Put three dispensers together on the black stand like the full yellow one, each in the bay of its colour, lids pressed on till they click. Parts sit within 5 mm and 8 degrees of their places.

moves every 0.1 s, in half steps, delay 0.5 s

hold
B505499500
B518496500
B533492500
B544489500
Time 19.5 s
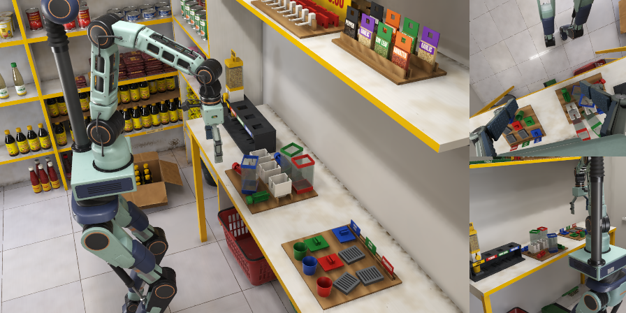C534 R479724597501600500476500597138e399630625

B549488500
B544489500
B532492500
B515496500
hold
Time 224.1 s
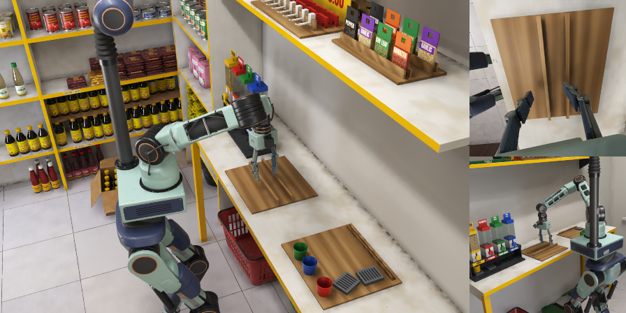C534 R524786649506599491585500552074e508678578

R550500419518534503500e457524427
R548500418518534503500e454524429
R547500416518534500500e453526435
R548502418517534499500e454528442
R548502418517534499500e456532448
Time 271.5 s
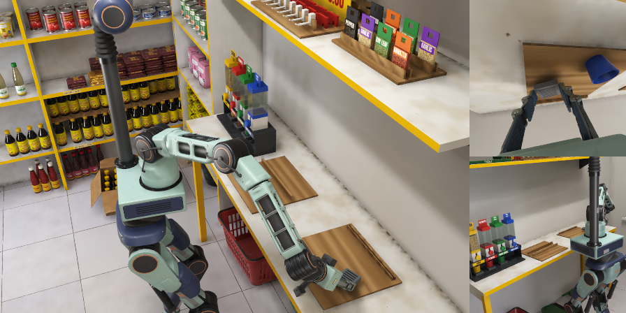C534 R576790514552572547432501574055e496694541

R487480550500504500500e491436526
R480482579500506500500e495422544
R474492600501504502500e494424549
R474498608500504503500e490428547
R472498610501504502500
R470500611
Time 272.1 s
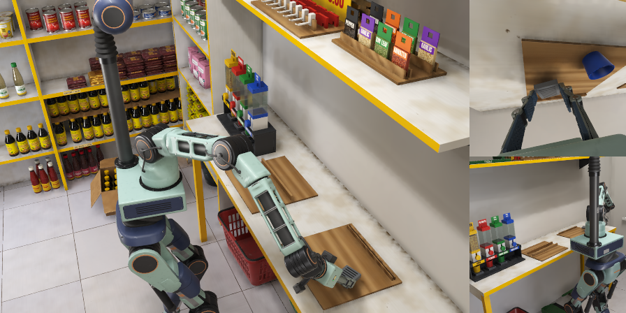C534 R576787516552571547433501574055e495689542

R470500611501502502500
R472498610501504502500
R471498608501506502500
R472498610501504502500
R475498610500504500500
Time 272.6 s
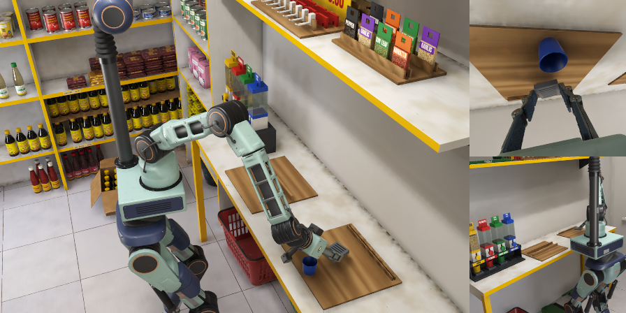C534 R571785538555572543437501577055e493669555

R475498610500504500500
R474498608501504502500
R472500610501504502500
R472500610501504502500
R471498608503504500500
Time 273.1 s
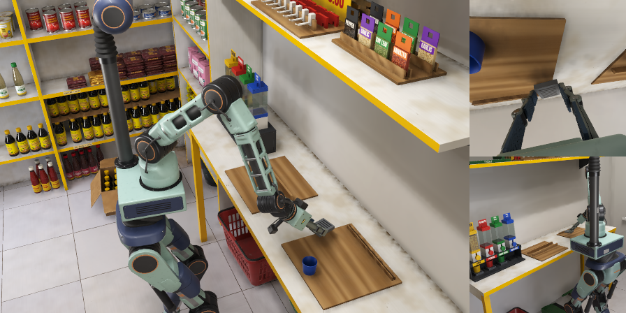C534 R562784571557572541441501580055e489657566

R469498607502504499500
R468498605500506500500
R467500606500506500500
R468500605500506500500
R469498607500506500500
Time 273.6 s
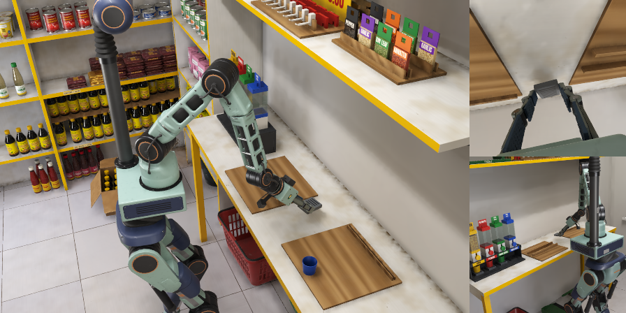C534 R556784601558572538444500583055e488651580

R469498607501506502500
R467500606501506502500
R465502605500504500500
R460500604500504500500
R450500599502506499500
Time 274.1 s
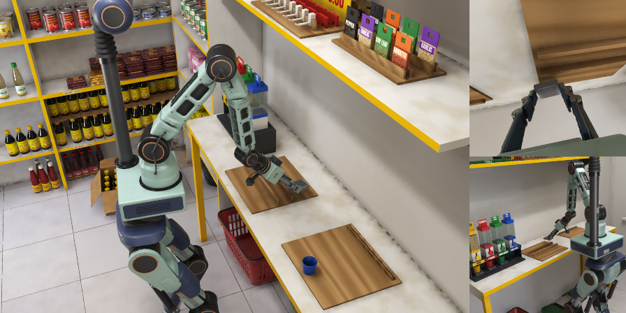C534 R547784630560571536449500586055e488648600

R439500593
R426500580500504500500
R416500568500506500500
R404500554500506500500
R400500542500504500500
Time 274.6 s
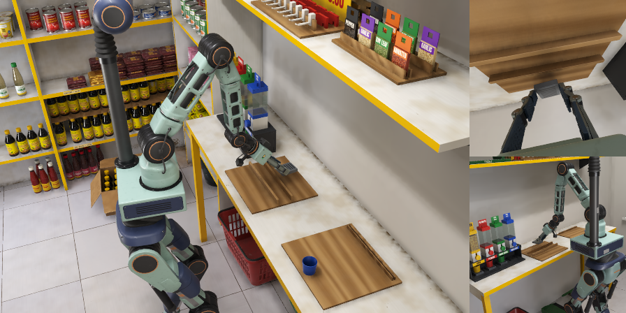C534 R538784659561572533453500588055e482648623

R397500539500504500500
R400502545500504500500
R411506559500506500500
R430508575
R461514585501504502500
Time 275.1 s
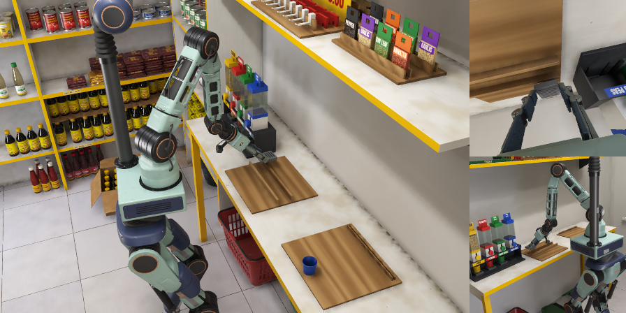C534 R517784680563571530457500590055e469648641

R498516591501504502500
R535520585501504502500
R560522572
R565520550
R557516531502500499500
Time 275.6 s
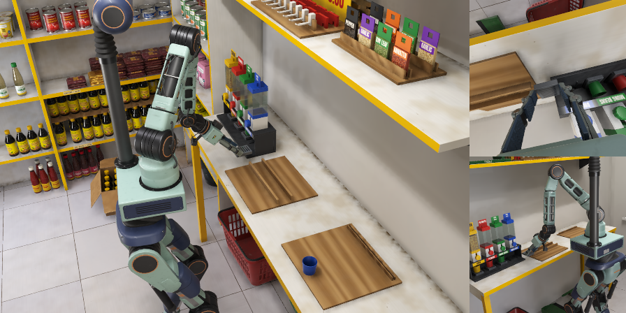C534 R494785693565571528461500592055e455651654

R534506513
R514502504
hold
hold
R503500503498502501500
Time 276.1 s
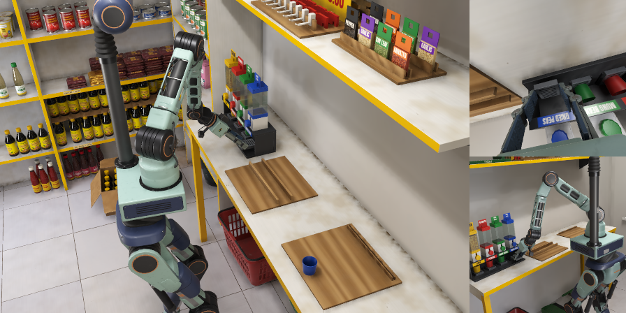C534 R499790715565572525464499593055e458660662

R507502505
R514506507
R519510507
R522508508
R519506507
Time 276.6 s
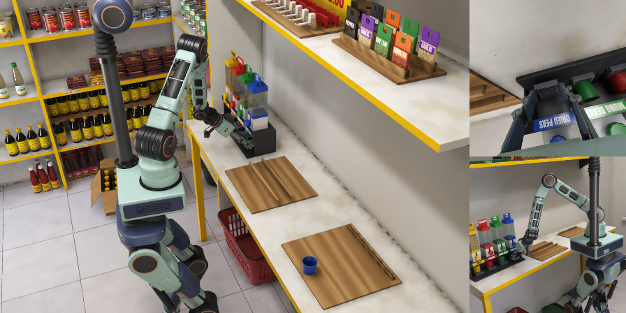C534 R505792717565571525464499593055e460662663

R514504504
R508504504
R504502502
hold
hold
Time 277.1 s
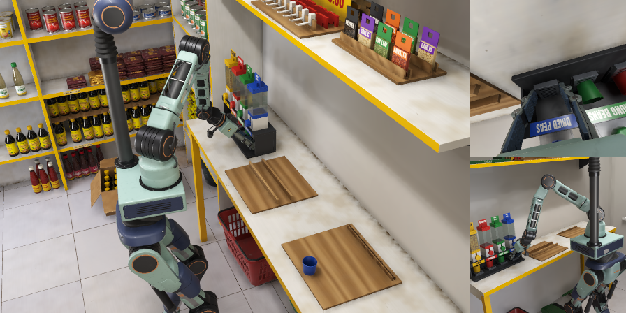C534 R509793719565572524465500594055e462664664

R502502499500500500512
hold
hold
hold
R487492497
R467480489
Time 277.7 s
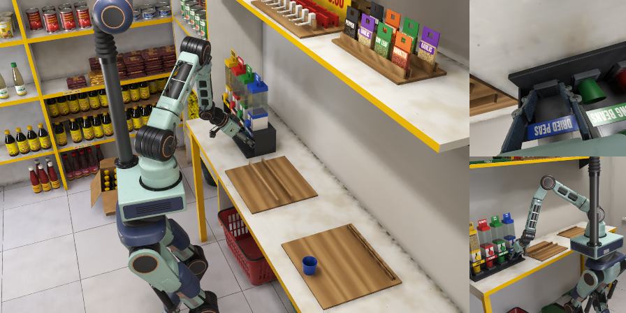C534 R511794720565572525465500594055e463665664

R456472479500504500500
R460474471500510500500
R474480454500516497500
R492484426500522494500
R510488403500526494500
